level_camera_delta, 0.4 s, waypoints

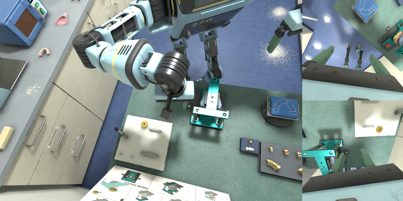R -5 585 242, 1 100 -1, -100 1 6, 48. L 365 519 405, 0 100 0, -97 0 -24, 110. Base. Camera 733, -14 90 41, 99 15 0

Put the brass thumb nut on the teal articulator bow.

R384554480500480501497 L500500500 B500500500
